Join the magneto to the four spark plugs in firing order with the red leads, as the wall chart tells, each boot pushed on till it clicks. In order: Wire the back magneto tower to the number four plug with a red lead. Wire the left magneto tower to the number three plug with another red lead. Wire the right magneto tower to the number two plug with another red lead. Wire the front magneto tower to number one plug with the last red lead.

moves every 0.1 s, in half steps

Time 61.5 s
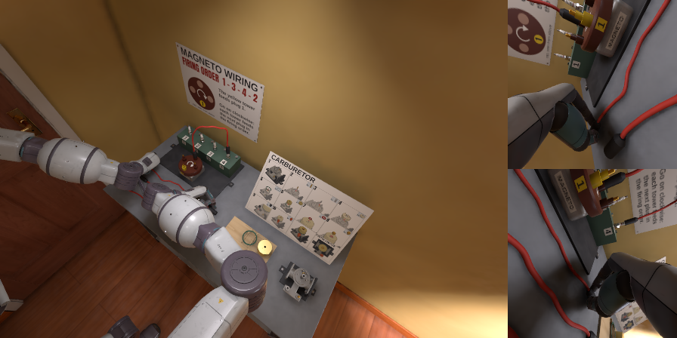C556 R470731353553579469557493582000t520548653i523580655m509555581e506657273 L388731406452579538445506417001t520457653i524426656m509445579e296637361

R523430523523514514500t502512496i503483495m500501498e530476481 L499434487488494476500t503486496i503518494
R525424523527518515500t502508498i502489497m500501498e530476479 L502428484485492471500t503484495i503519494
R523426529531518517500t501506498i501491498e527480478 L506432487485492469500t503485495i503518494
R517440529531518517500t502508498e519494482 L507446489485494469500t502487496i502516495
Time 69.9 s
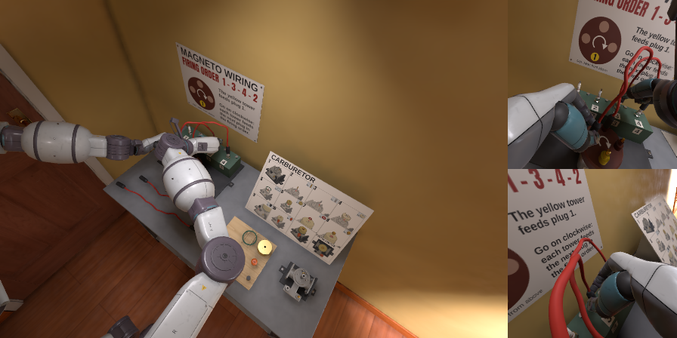C556 R468697422504569573600502492002t519546653i523582655m509556578e489660283 L433708407573567487484498401004t520459653i524424656m509445579e286633355

Rt501497500i500501500 Lt501502500i500498500
Rt501490500i499505499m500498503 Lt501507500i499494499m500501503
Rt501488500i499506499m500499505 Lt501510500i499491499m500500505
Rt502491500i500503499m500501509 Lt501506500i500495500m500503507
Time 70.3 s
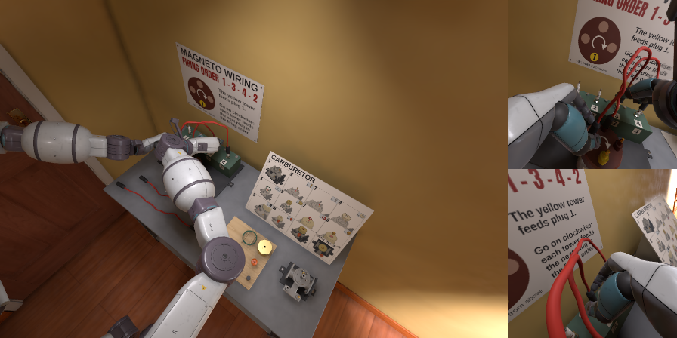C556 R468697422504569573600502492014t520536653i522587655m509554582e490660283 L434708407573567487483498401015t521467653i523417654m509445583e286633355

Ri500499500m500500508 Lt500501500m500501508
Ri500497500m500500503 Li500501500m500499505
Ri500497500m500500503 Lm500498504
Ri500497500m500500503 Lm500500503
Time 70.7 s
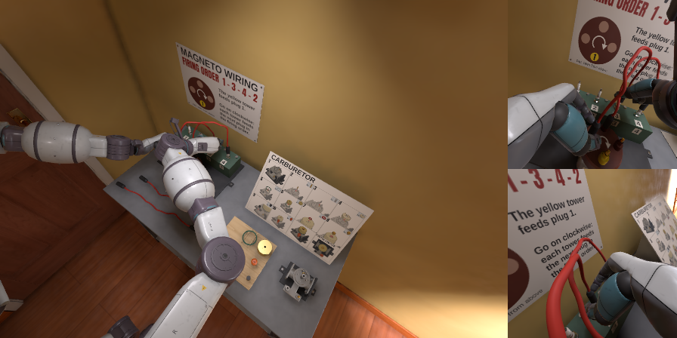C556 R468698422504569573600502492015t521534653i523584655m509555589e490660283 L434708407573567487483498401015t521466653i523417655m509445590e286633355

Lm500500503
Rm500500503
R501500496t500500501i500499500 L496498501m500500502
R503498472e524500486 L476486506
R503498443498500499500e545502471 L452474510
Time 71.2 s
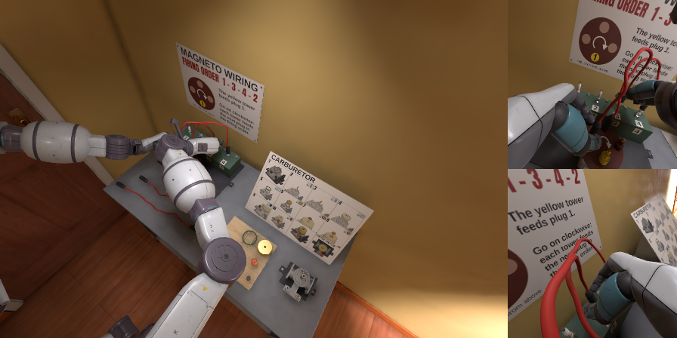C556 R468698420504569573600502492014t521534653i523583655m509554593e491661282 L432707408573567487483498401014t521466653i523417655m509446593e285633354

R496498416493496496500e558502460 L428468507501502502500
R485500401484490491500e559500458 L413472499503502505500
R478502397476486487500e554492463 L405488485505502512500
R472506397471484486500e546486469 L404504470506504516500
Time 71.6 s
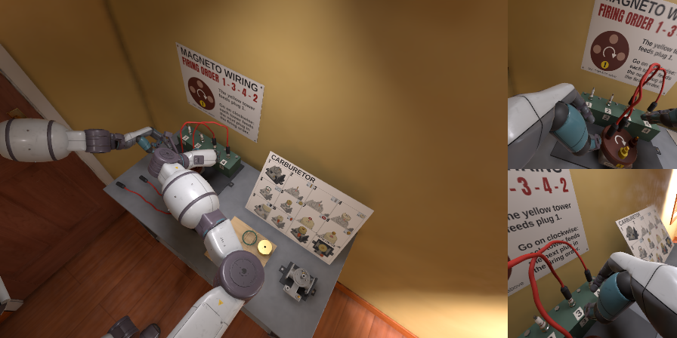C556 R466698400504575566600496498014t521534654i523583655m509554593e503660274 L415702408570570488483500401014t521466653i523417655m509446593e271631343

R471508401469482485500e538480473 L412510464507506519500
R476510403467482485500e535478476 L422510467508506523500
R485512411467482485500e530476479 L444506477511506528500
R493518419465482484500e527476483 L466504489513508530500
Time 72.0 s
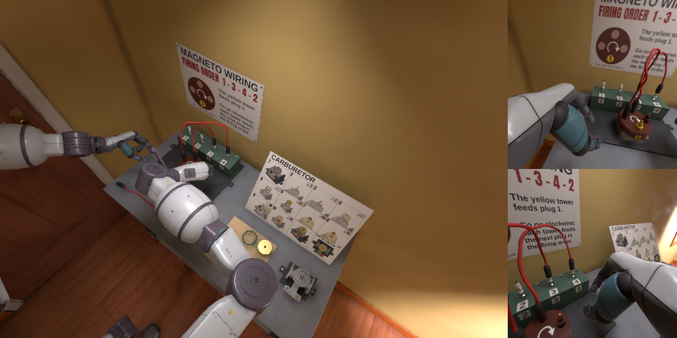C556 R461700380506586550598487512014t521534654i523583655m509554593e511657268 L398704402558581491479504402014t521466653i523417655m509446593e261629332

R506518433465482482500e525472484 L487496501514508533500
R513522443465482482500e524472486 L498498506513508537500
R519522451467482485500e522472487 L504494507515508537500
R522522456467482485500e520472487 L507494506515508537500
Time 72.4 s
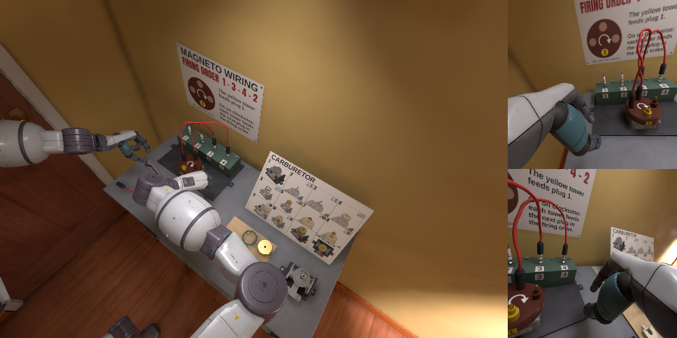C556 R463705366512594531594479528014t521534654i523583655m509554593e516651265 L395704402536593497472508404014t521466653i523417655m509446593e263629335

R526522457467480485500e518472488 L504492507515508537500
R526522457467480485500e515472490 L504494507515508537500
R525524459467482485500e513476491 L504498507515506535500
R521522460469482483500e510474494 L507496506515506535500
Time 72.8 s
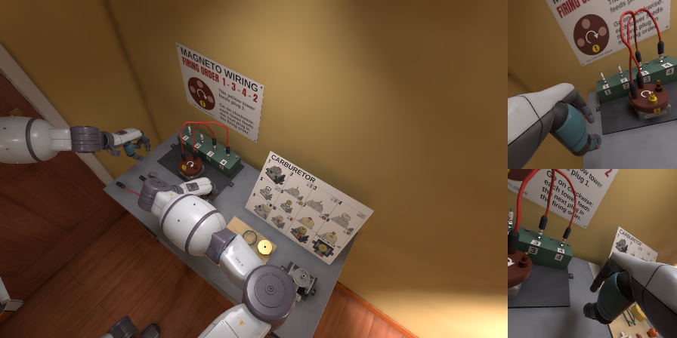C556 R469710357520597510586477546014t521534654i523583655m509554593e519646263 L395703404512599506465510407014t521466653i523417655m509446593e270629341

R519520462469482483500e507474498 L505498505515508537500
R515518460467482483500e504474501 L503498505515508537500
R510510461467482485500e501472504 L504498501515508535500
R505506464469482485500e498472508 L503504495515508535500
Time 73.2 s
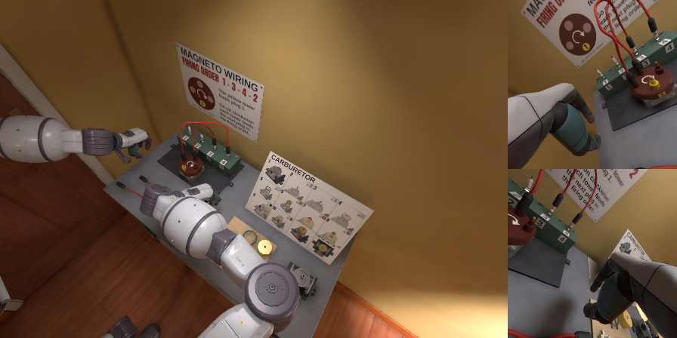C556 R473713348532595492576480562014t521534654i523583655m509554593e520640263 L394702406487598517457510410014t521466653i523417655m509446593e277630348

R501502465469482485500e493472512 L501512482515508535500
R496498468469482483500e487470517 L497518466515506537500
R492496467467482483500e485470519 L494528447515506537500
R490494466469482483500e485472519 L493534434515508535500
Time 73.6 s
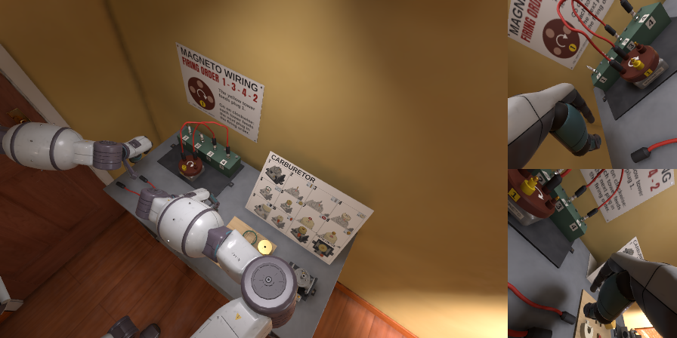C556 R473713340545586477565486575014t521534654i523583655m509554593e519634265 L393705400465589529450508414014t521466653i523417655m509446593e285631354

R492494467469484485500e485474517 L492538430515508535500
R493496471473486486500e485476517 L491536433514506533500
R496496484482490491500 L495522457509504521500
R498500493
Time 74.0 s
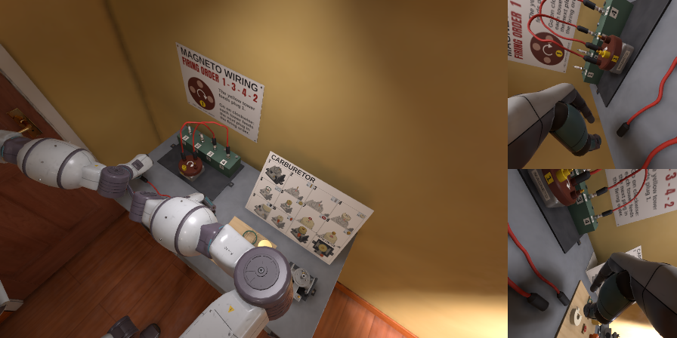C556 R472712334555577467556495583014t521534654i523583655m509554593e516629269 L390711388449577539444505417014t521466653i523417655m509446593e293635359

hold
hold
R501520498 L499520496
R501544496 L498544491
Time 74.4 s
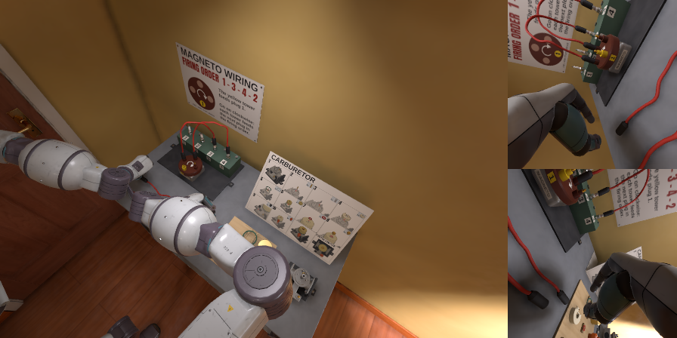C556 R472713333556576467556495583014t521534654i523583655m509554593e516630269 L390712387449577539444505417014t521466653i523417655m509446593e294635360

R501568496 L497568489499502502500e514516508
R501574496500498500500 L494576490e516516509
R499568496 L496570493500502500500e514514508
R499556498 L497556495
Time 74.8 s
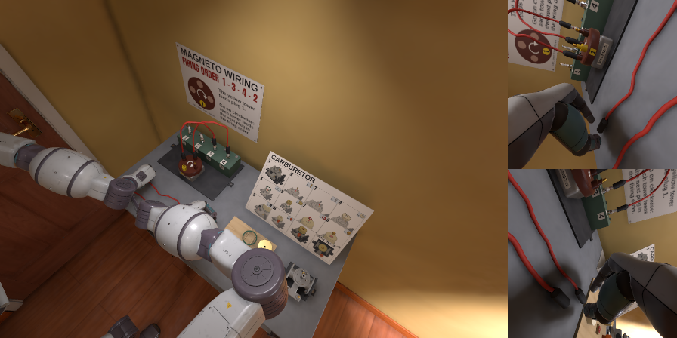C556 R472727332556576467555496583014t521534654i523583655m509554593e514639269 L389727385449576539444504418014t521466653i523417655m509446593e297639361

R500540500 L499540496
R500530500e498514501 L499530498
R500516500e500502500 L499520498
hold
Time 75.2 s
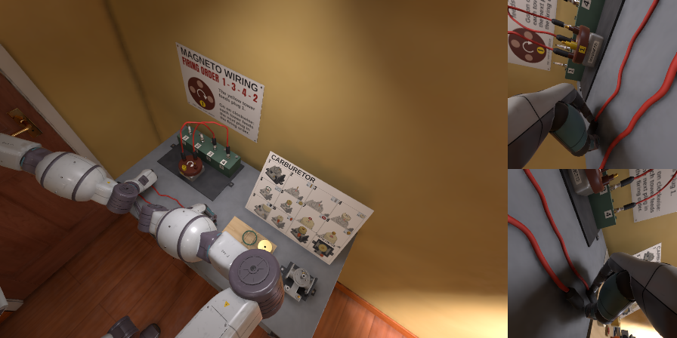C556 R472732332556576467555495583014t519535653i523583655m509554593e513642270 L390732384449576540443505418014t518465653i523416655m509446593e299641362

Rt502504500i500497500 Lt503498501i500503500
Rt503505500i501495500 Lt503496501i501505500
Rt503506500
Rt503506500i501493500 Lt503494500i501507500
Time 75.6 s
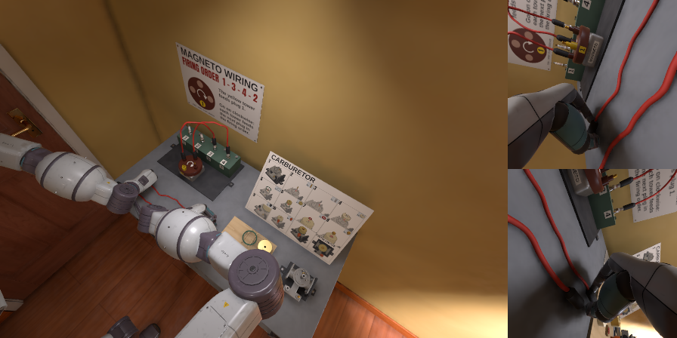C556 R472732332556576468555495583010t519538653i523582655m509554593e513642270 L390732384449576540444505418012t518464654i523417655m509446593e300641362

R502508499499500502500t502505500i501493500 L497510503t503493500i501507500
R502508499t502505500i501492499 Lt503493499i501508499
Rt502505500i502490499 Lt503494500i502510499
Rt502505500i502489499 Lt502495500
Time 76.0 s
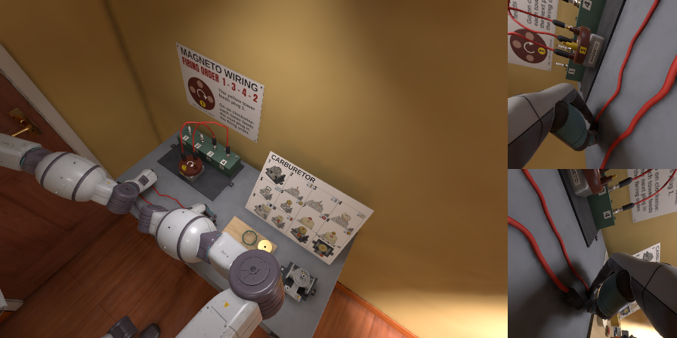C556 R472732333556576468555494583004t520543654i523580656m509554593e513642270 L390732385449576541443506418004t519457653i523420656m509446593e300641362

Rt502505500 Lt502496500i501510499
Rt502504498i502490497 Lt502497499i501509498
Rt503511496i503484495m500500497 Lt503491497i503516495m500500497
Rt503517494i504478492m500499496 Lt504485494i504522492m500501496
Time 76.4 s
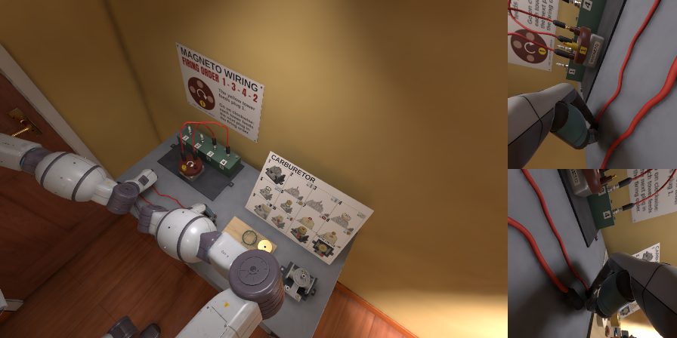C556 R472732333556576468555494583001t520545653i523578656m509555592e513642270 L390732385450576541443506418001t520455653i523421656m509446592e299641362

Ri504477492m500500496 Lt503483494i504523492m500501496
Rm500500496 Lm500500496
Rm500500496 Lm500500496
Rt503517494m500500496 Lm500500496
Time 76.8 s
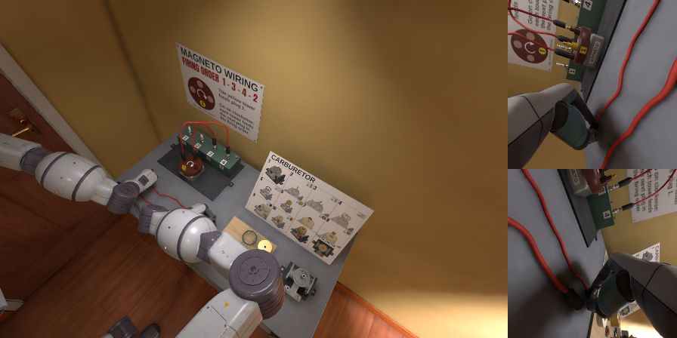C556 R472732333556576468555494583000t520546653i523577656m509554586e513642270 L390732385450576541443507418000t520454652i523422656m509446587e299641362

Rm500500496 Lm500500496
R500494500501502504500 L496496501492500498500
R501468504510504511500m500500496 L494468507489498489500m500500496
R503436513518508517500e533476470 L495436517487496480500
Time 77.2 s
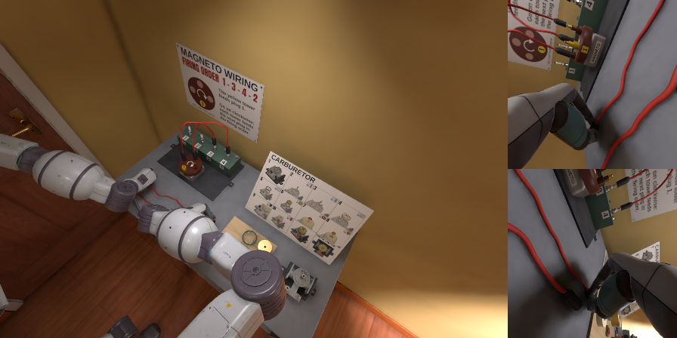C556 R472730333554579470556494583000t520545653i524577656m509555582e515641268 L389730385452579538444505417000t520455653i524423656m509446582e296640360

R501414521523512521500t502512497i503484496m500501497e536468466 L499412527485494471500t503485495i503519494m500499497
R496412524527514524500t501507498i501489497m500501498e531472469 L502412530482494468500t502491497i502514496
R494420529529514524500i501489497e529480470 L505418535482494466500t502492498i501512497m500498498
R495434534529514522500t502509497e524490473 L511432538482494466500t503489497i502513496
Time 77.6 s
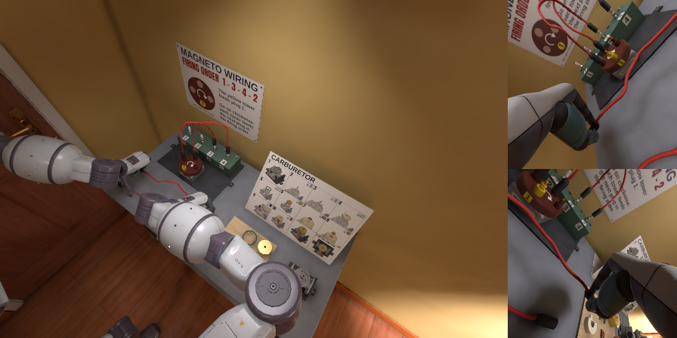C556 R471713339537591482565488575002t520543653i523576656m509556579e522635262 L391713391469591526449507414002t520457653i524424655m509445579e282632352

R495448534529514522500t502512497i502488497e519502476 L514448539482494466500t502491498i501510498
R494460531529512522500t502511497i502489497 L521460539482494466500
R494468529529514524500 L523468539484492467500t502488497i502511497
R494474531529514524500 L526472540484492467500t502490497i502510497
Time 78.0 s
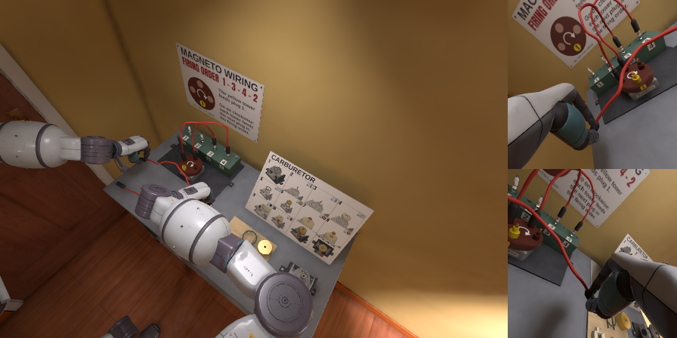C556 R469704346521598499574485566001t520544653i524576656m509556578e526637257 L396704398490599513455507411002t520457653i523424656m509444578e276630347

R491480533529514522500t502509497i501490497e511524482 L530478541484494467500
R490486537529512522500t502511497i502488496e506526487 L533482546484494467500t502489497i501511497
R487488540529512522500t502513496i502486496e503532488 L535486549484494467500t502487496i501513496
R489492542531514523500t502515495i502485495e501538490 L537492549482494466500t502485495i502515495
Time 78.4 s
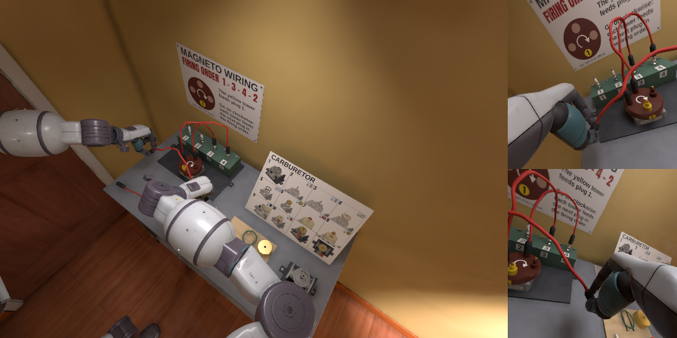C556 R466700355505598517582486555001t520544653i524576656m509556578e527643254 L403700407513599501461506408002t520457653i523424656m509444578e276629347

R488494544531514523500t502517495i502483495e498540493 L540492552485494465500t503483495i503517495
R488498546531514525500t503518494i503481494e495544497 L539492554485492465500t503482494i503518494
R484498552529514524500t503519494e490546499 L541492556484492467500t503481494i503519494
R485496556531514523500e484546504 L547490558484494467500
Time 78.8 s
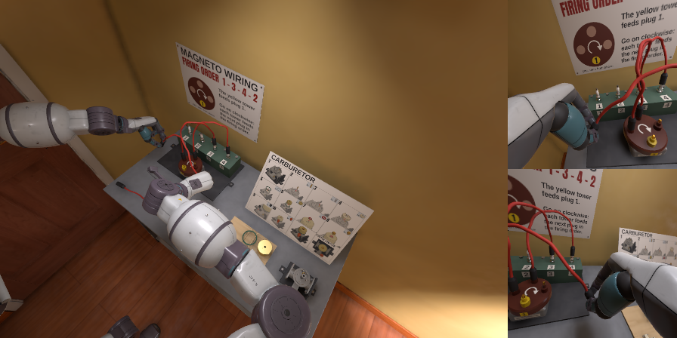C556 R463699365491592538590491544001t520544653i524576656m509556578e526652253 L413698418536593490467503406001t520456653i524424656m509444578e279630350

R485498562531514523500e481546507 L552488562484494467500t504481494
R485500562531512523500e478548511 L560488562484494467500
R486496567529512522500e474546512 L570482562484492467500
R490496561528512520500e474542514 L579478561485492469500
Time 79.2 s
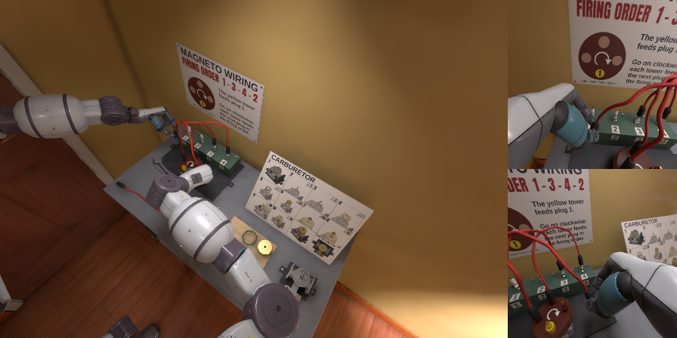C556 R459697379482580557594498534001t520545653i524576656m509556578e521661255 L426694430557580482471499404001t520456653i524424656m509444578e288631357

R491496556524512517500e474536514 L584476556488494474500
R492498544521510514500e479532509 L583478547489496478500
R494494538519508513500e481524507 L576478539493496481500
R496500524512504509500 L553488525495496488500
